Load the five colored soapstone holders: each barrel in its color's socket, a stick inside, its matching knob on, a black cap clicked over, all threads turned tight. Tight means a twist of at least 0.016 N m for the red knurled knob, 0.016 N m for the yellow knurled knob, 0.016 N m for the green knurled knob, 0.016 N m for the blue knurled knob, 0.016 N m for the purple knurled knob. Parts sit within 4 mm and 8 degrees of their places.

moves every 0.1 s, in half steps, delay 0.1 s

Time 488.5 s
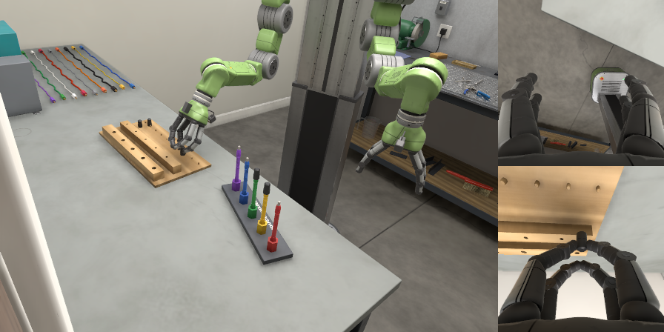C533 R456646497461582458573500432008t519489646i518514646m482504646r482493646e521604587 L600623440500600500414500552126t518574647i518426647m482426647r482574647e607580514

R550456437500488500500
R557462430500486500500
R561464423500484500500
R564466420500484500500
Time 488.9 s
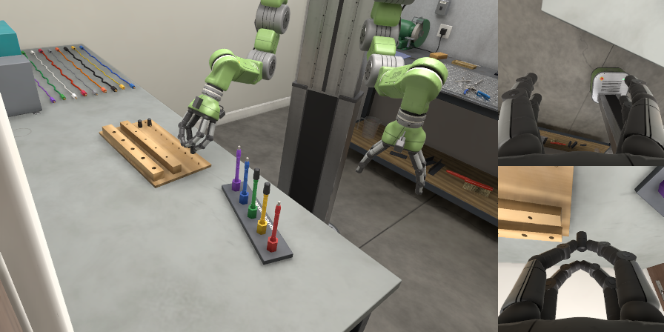C533 R466636484465582455579500438008t519490646i518514646m482504646r482493646e519602579 L600623440500600500414500552126t518574647i518426647m482426647r482574647e607580514

R564466420499484499500
R565466418499482499500
R564466420499482499500
R564466420499484499500
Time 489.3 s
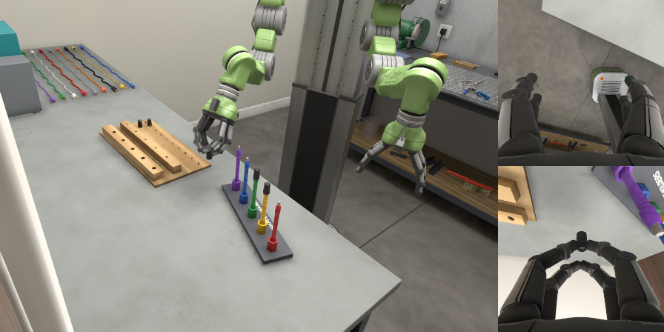C533 R482628463471582450587500450008t519490646i518514646m482504646r482493646e518598566 L600623439500600500414500552126t518574647i518426647m482426647r482574647e607580514

R564466420500484500500
R564466420500482500500
R564468420499482499500
R562468421499484499500
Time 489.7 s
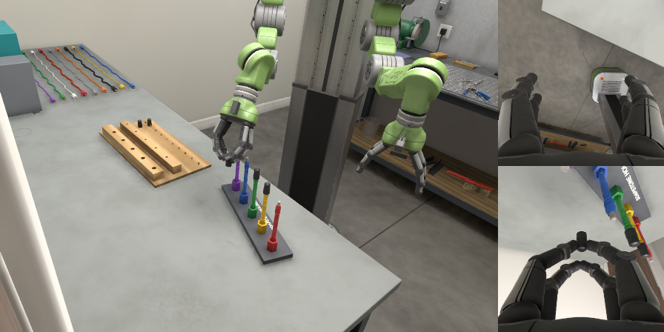C533 R497620444477582448592501461008t519490646i518514646m482504646r482493646e520591551 L600623439500600500414500552126t518574647i518426647m482426647r482574647e607580514

R562466421499484499500
R564466423499482499500
R561470423499484499500
R557478427499484499500
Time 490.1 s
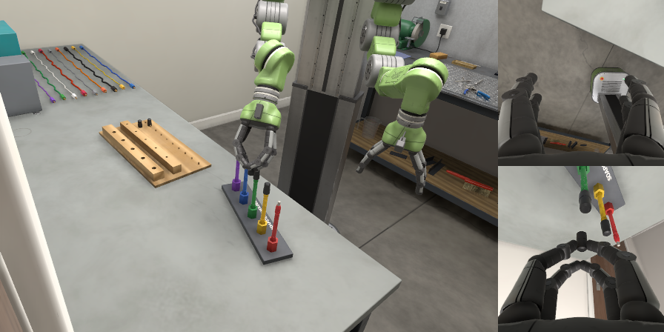C533 R511614426484582445596500473008t519490646i518514646m482504646r482493646e523581536 L600623439500600500414500552126t518574647i518426647m482426647r482574647e607580514

R554486433499486499500
R544500446499488499500
R533514460497490500500
R517520480
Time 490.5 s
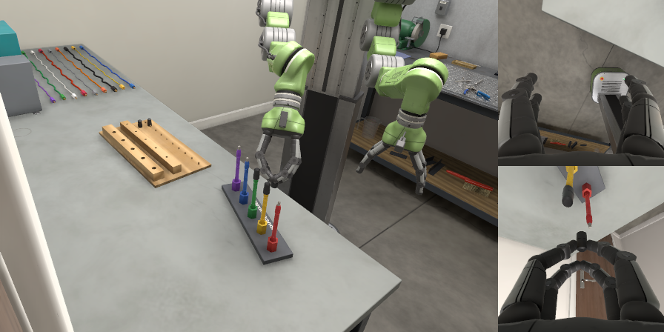C533 R522611412490582444598500482008t519490646i518514646m482504646r482493646e527567523 L600623439500600500414500552126t518574647i518426647m482426647r482574647e607580514

R504520496500498500500
R499514504
hold
hold
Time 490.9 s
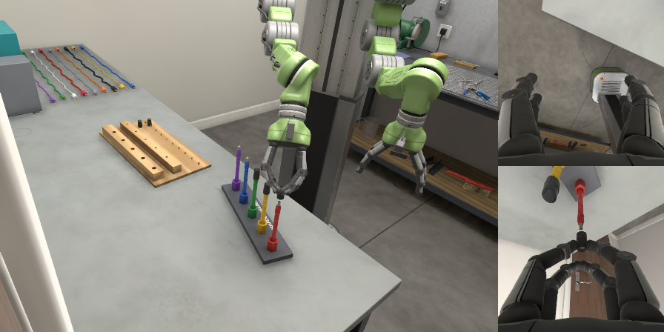C533 R526615407492582444599500485008t519490646i518514646m482504646r482493646e528564520 L600623439500600500414500552126t518574647i518426647m482426647r482574647e607580514

hold
hold
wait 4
R497496506
hold
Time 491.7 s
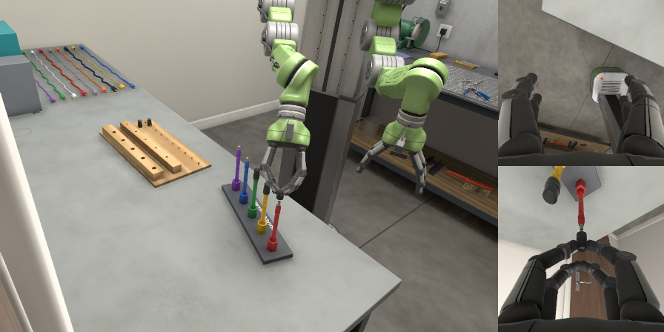C533 R525615407492582444599500485008t519490646i518514646m482504646r482493646e528564520 L600623439500600500414500552126t518574647i518426647m482426647r482574647e607580514

hold
hold
R499504504
R499512504
R499516504
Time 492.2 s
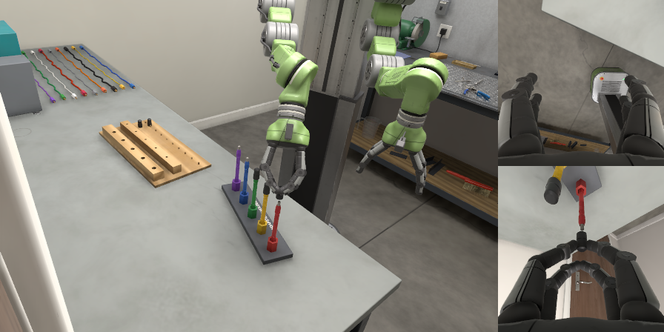C533 R525615407492582444599500485008t519490646i518514646m482504646r482493646e528565521 L600623439500600500414500552126t518574647i518426647m482426647r482574647e607580514

R500516503
R500516503
R500516506
R500514506
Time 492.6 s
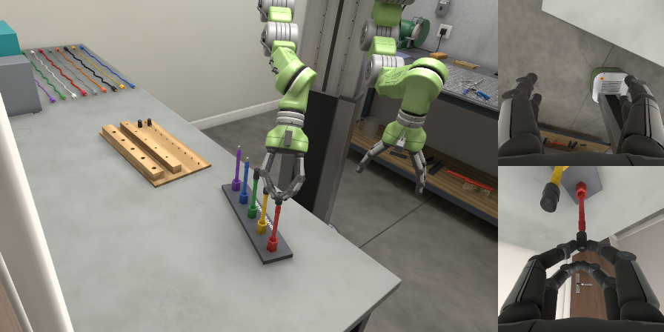C533 R525619407492582444599500485008t519490646i518514646m482504646r482493646e528564520 L600623439500600500414500552126t518574647i518426647m482426647r482574647e607580514

R499510504
hold
hold
hold
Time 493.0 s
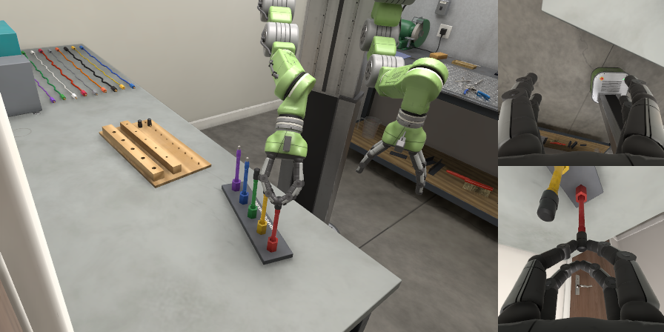C533 R525622407492582444599500485008t519490646i518514646m482504646r482493646e528565520 L600623439500600500414500552126t518574647i518426647m482426647r482574647e607580514

hold
R499504504t499519490i500474487m500473483r500526484
R499510504t499524486i500466480m500466475r500534477
R500514506t500525485i500465479m500465474r500535476
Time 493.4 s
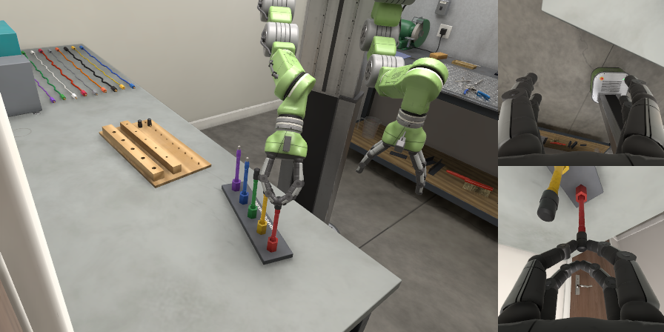C533 R525623407492582443599500485008t519490646i518514646m482504646r482493646e528564520 L600623439500600500414500552126t518574647i518426647m482426647r482574647e607580514

R499514504i500464479r500535475
R500518506m500465474
R499522507
R499526507
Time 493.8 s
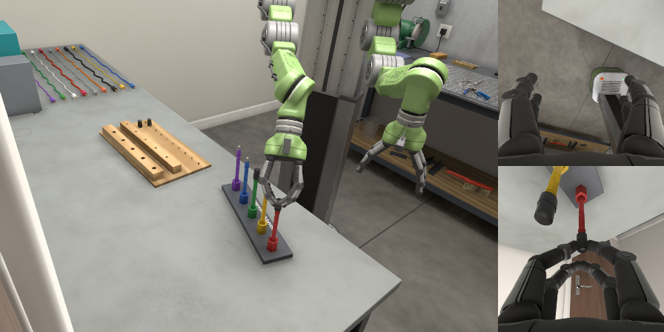C533 R525624407492582443599500485007t518491645i518514645m482503646r482494645e528564519 L600623440500600500414500552126t518574647i518426647m482426647r482574647e607580514

R499528507
hold
R499528510
hold
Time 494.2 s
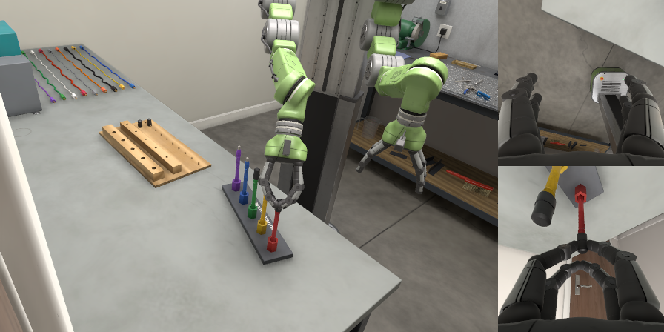C533 R525625407492581443599500486007t518491645i518514645m482503646r482494645e528562519 L600623440500600500414500552126t518574647i518426647m482426647r482574647e607580514

hold
R499518510
R499508510t500518491i500471485m500472482r500528483
R497502509t500506497i500489496m500490495r500510495
R499498507500500500500t500499500i500500501m500501500r500499500
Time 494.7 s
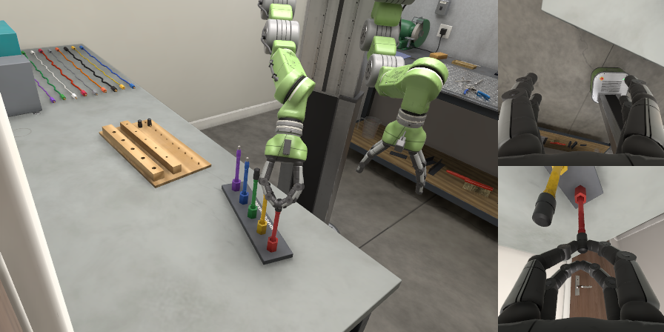C533 R525624407492582443599500485007t518491645i518514645m482503646r482494645e528563519 L600623440500600500414500552126t518574647i518426647m482426647r482574647e607580514

R499496507i500501500m500501500r500499500
Rt500499500i500502500m500501500r500499500
Rt500499499i500502499m500501499r500499499
Rt500494500i500505500m500506500r500493500
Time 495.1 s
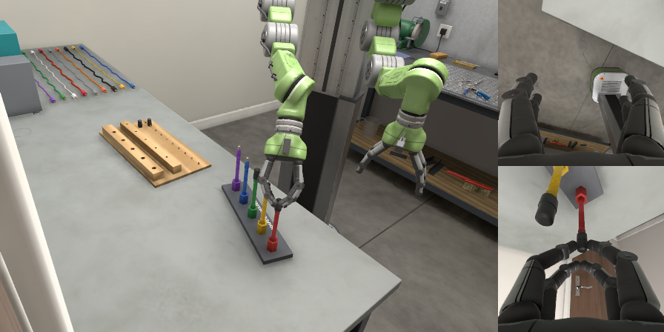C533 R525624407492582444599500485012t518488645i518516646m482506646r482491646e528565520 L600623439500600500414500552126t518574647i518426647m482426647r482574647e607580514

Rt500490501i500509500m500514500r500489500
Rt500492502i500506501r500490501
Rt500497501i500502500
R499494504i500498500
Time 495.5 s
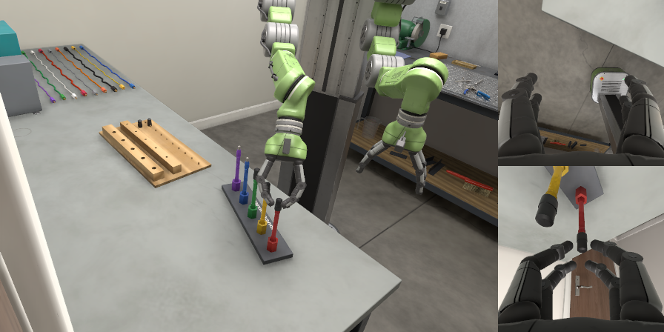C533 R525624407492582443599500485027t518480646i518523646m482516646r482483646e528565520 L600623439500600500414500552126t518574647i518426647m482426647r482574647e607580514

R499484504i500497500r500498500
R499470504m500501500
R495458511500502500500
R486454520500504500500
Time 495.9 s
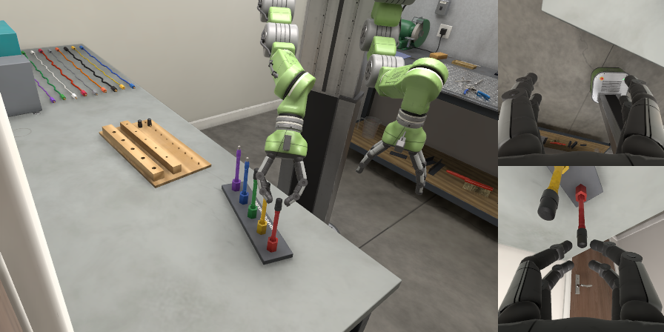C533 R525621407492582443599500485025t518480646i518521646m482520646r482480646e528565521 L600623439500600500414500552126t518574647i518426647m482426647r482574647e607580514

R471464539500508500500
R456478557500512500500
R446494573500516500500
R440502579500518500500
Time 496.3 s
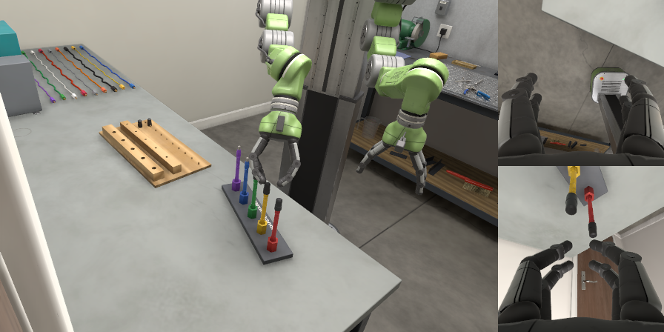C533 R521614413489582444598500481025t518480646i518521646m482520646r482479646e526573527 L600623439500600500414500552126t518574647i518426647m482426647r482574647e607580514

R435510584500520500500
R433514586500520500500
R432518587501520501500
R431520589501522501500
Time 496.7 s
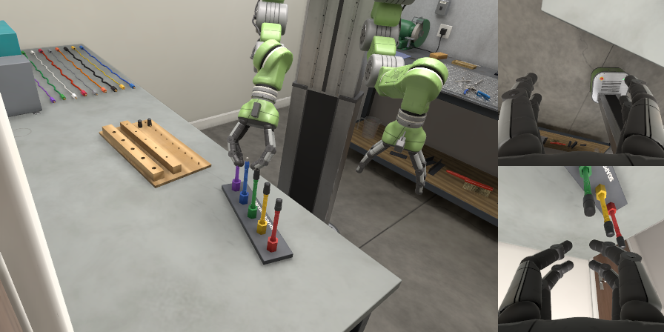C533 R508615430482582445595499468025t518480646i518521646m482520646r482479646e522585541 L600623440500600500414500552126t518574647i518426647m482426647r482574647e607580514

R429520590500522500500
R431518589500522500500
R429518590501522501500
R432518590501520501500
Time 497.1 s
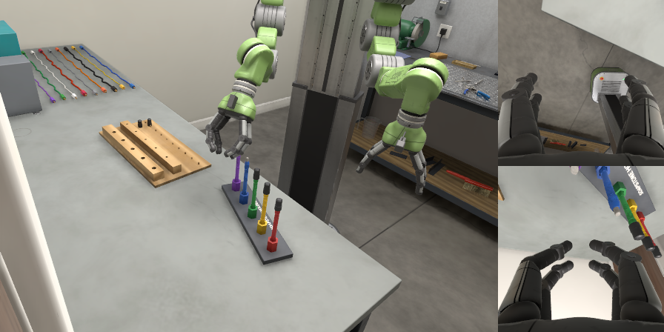C533 R491619451473582449588499452025t518480646i518521646m482520646r482479646e519593556 L600623439500600500414500552126t518574647i518426647m482426647r482574647e607580514

R432520590501520501500
R431520589500522500500
R431518589500522500500
R432518590503520500500
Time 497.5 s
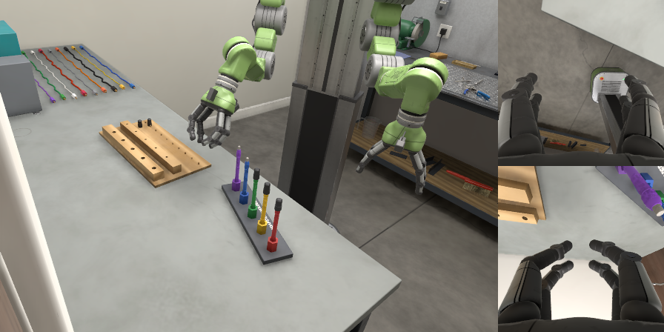C533 R478623468466582453581499441025t518480646i518521646m482520646r482479646e518598569 L600623440500600500414500552126t518574647i518426647m482426647r482574647e607580514

R432518590503520500500
R432518587501522501500
R432518587501522501500
R434518589500522500500
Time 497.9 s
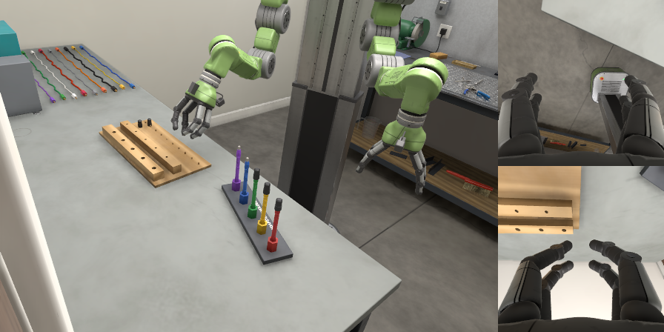C533 R462626488460582459571499429025t518480646i518521646m482520646r482479646e519601580 L600623440500600500414500552126t518574647i518426647m482426647r482574647e607580514

R434518589500522500500
R434518589501520501500
R434516589500520503500
R434518589501522501500
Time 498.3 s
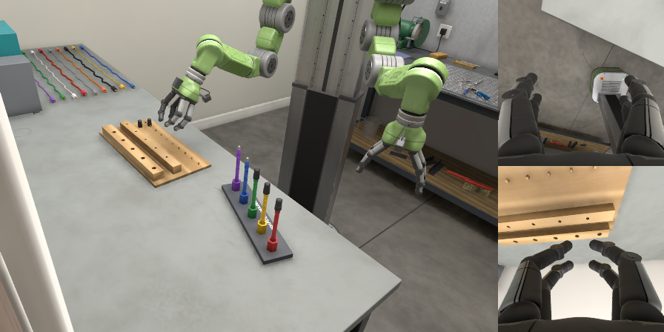C533 R447630507454582466559499419025t518480646i518521646m482520646r482479646e521602588 L600623440500600500414500552126t518574647i518426647m482426647r482574647e607580514

R434518589501522501500
R434518589501520501500
R435516587500520500500
R435516587500522500500
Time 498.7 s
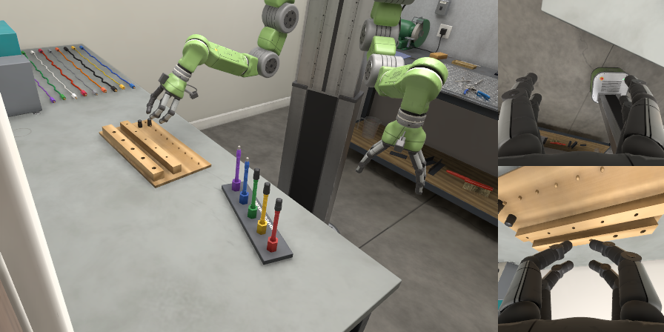C533 R433635527449582473546499411025t518480646i518521646m482520646r482479646e522603591 L600623440500600500414500552126t518574647i518426647m482426647r482574647e607580514

R436520586501522501500
R438520582501520501500
R443524576501518501500
R447528569501516501500
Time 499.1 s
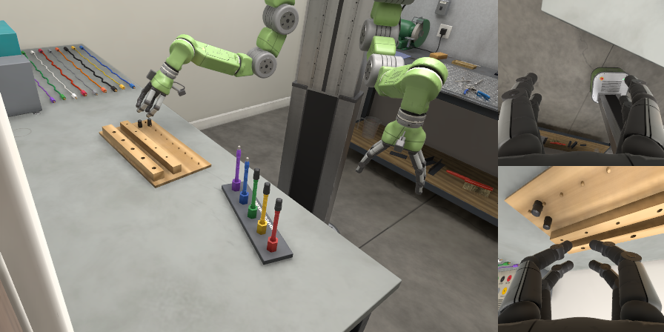C533 R418639545446582481532499405025t518480646i518521646m482520646r482479646e519603591 L600623440500600500414500552126t518574647i518426647m482426647r482574647e607580514

R458536557501514501500
R470538543501510501500
R485534524
R497524509500502500500
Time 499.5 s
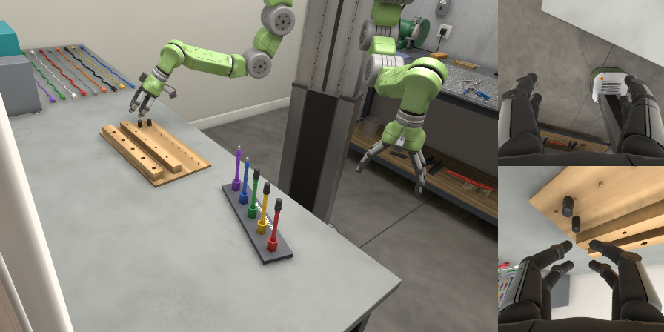C533 R407647560444582488520500402025t518480646i518521646m482520646r482479646e515604590 L599623440500600500414500552126t518574647i518426647m482426647r482574647e607580514

R501512501
hold
hold
hold
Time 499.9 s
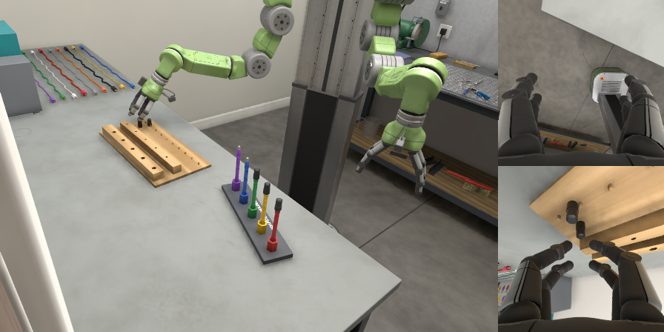C533 R406651561444582489519500402025t518480646i518521646m482520646r482479646e515604590 L600623440500600500414500552126t518574647i518426647m482426647r482574647e607580514

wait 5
R503500500
hold
hold
hold
R501506501
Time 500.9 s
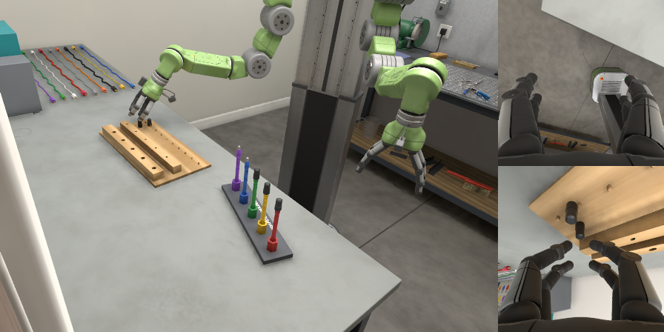C533 R406651561444582489519500402025t518480646i518521646m482520646r482479646e515604590 L600623440500600500414500552126t518574647i518426647m482426647r482574647e607580514

R501512501
R501518501
R501522501t500502500i500498500m500498500r500502500
R501520501t500504500i500496500m500496500r500504500
